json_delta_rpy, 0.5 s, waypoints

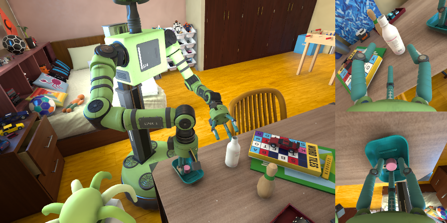R 517 -268 29, 0 0 -100, -8 -100 0, 38. L 596 -74 77, 67 -69 -28, -72 -69 0, 78. Camera 774 -629 557, -57 63 -53, 78 62 -9

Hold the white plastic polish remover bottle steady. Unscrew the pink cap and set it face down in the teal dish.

{"right": {"position": {"x": 0.6, "y": 0.0, "z": 77.1}}, "left": {"position": {"x": -0.2, "y": -0.2, "z": 0.0}, "rotation": {"roll": 0.0, "pitch": -0.1, "yaw": 0.0}}}
